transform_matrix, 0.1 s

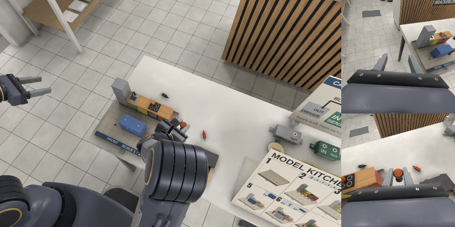R 541 -126 913, 78 -21 -59, -26 -97 0, 26. L 417 397 1029, 77 -28 -57, -34 -94 0, 59. Base. Camera 237 -212 1687, 38 18 -91, 43 -90 0
right matrix: 0.570 -0.261 0.779 0.541 -0.154 -0.965 -0.211 -0.126 0.807 0.001 -0.591 0.913; gripper: 0.026
left matrix: 0.539 -0.344 0.769 0.417 -0.199 -0.939 -0.281 0.397 0.818 -0.001 -0.575 1.029; gripper: 0.059
base: 0.000 0.000 0.000

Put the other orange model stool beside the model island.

right matrix: 0.575 -0.235 0.784 0.536 -0.137 -0.972 -0.190 -0.109 0.807 0.002 -0.591 0.961; gripper: 0.016
left matrix: 0.539 -0.344 0.769 0.417 -0.199 -0.939 -0.280 0.397 0.818 -0.002 -0.575 1.029
